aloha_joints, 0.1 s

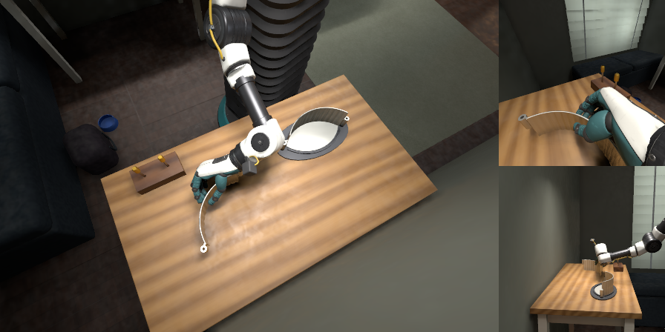R joints 17 27 54 -30 -83 157, 375 -646 67, 31 -59 -75, -84 -54 8, 12, tips 15 34 124, 21 61 125, 4 60 125, -12 60 122, -28 62 109. Torso joints 432. Base. Camera 545 -677 693, -24 27 -93, 68 73 3
[0.291, 0.480, 0.938, -0.529, -1.443, 2.732, 0.12, 0.015, 0.034, 0.124, 0.021, 0.061, 0.125, 0.004, 0.060, 0.125, -0.012, 0.060, 0.122, -0.028, 0.062, 0.109, 0.432, 0.000, 0.000, 0.000]

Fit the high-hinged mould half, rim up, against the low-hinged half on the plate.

[0.290, 0.480, 0.938, -0.529, -1.443, 2.732, 0.04, 0.015, 0.038, 0.124, 0.021, 0.057, 0.125, 0.004, 0.055, 0.125, -0.012, 0.054, 0.122, -0.028, 0.056, 0.109, 0.432, 0.000, 0.000, 0.000]
